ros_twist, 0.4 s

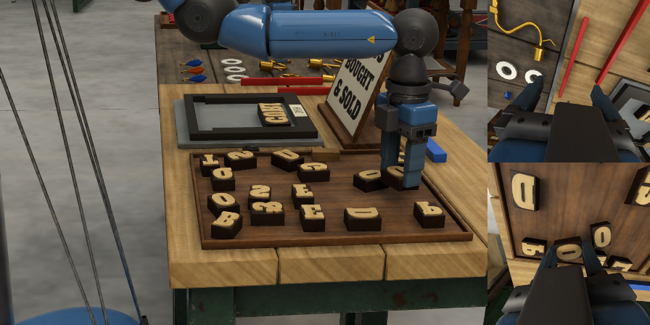R 575 -442 57, 0 0 -100, -22 98 0, 49. L 570 274 82, 0 0 -100, 0 -100 0, 94. Base. Camera 39 -1546 536, 23 90 -36, 97 -24 2

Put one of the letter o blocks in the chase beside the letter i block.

right_twist: {linear: {x: -0.061, y: 0.217, z: 0.040}, angular: {x: 0.00, y: 0.00, z: 0.54}}
right_gripper: {position: 0.039}
left_twist: {linear: {x: 0.000, y: 0.000, z: 0.000}, angular: {x: 0.00, y: 0.00, z: 0.00}}
left_gripper: {position: 0.094}
cmd_vel: {linear: {x: 0.000, y: 0.000}, angular: {z: 0.000}}
